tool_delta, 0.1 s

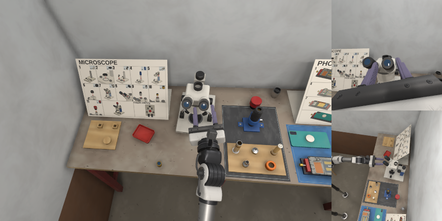R 80 641 389, 0 0 100, 98 -18 0, 49. Base. Camera 924, -7 85 52, 100 8 0

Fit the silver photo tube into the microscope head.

R516508474498494501504 B500500500
